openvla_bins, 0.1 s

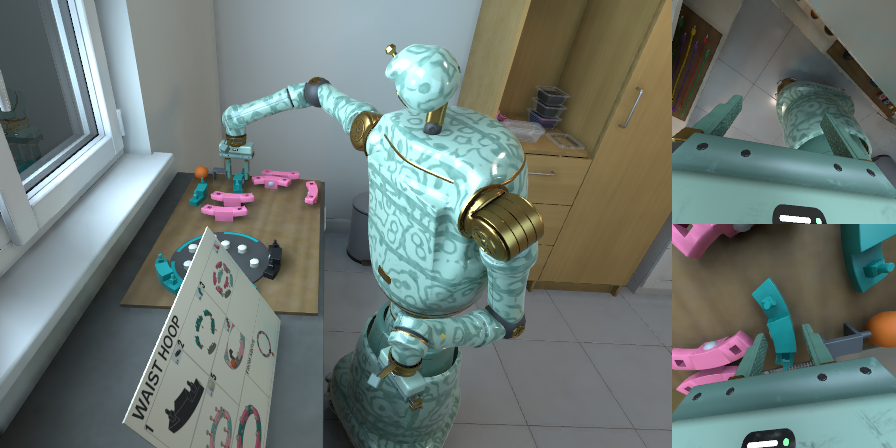R -349 -174 1495, -8 84 53, -100 -9 -1, 50. L 132 399 954, -8 83 54, -45 -52 73, 110. Base. Camera 1533, 8 -83 -54

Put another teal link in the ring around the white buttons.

128 129 129 128 128 128 115 128 128 128 128 128 128 255 128 128 128
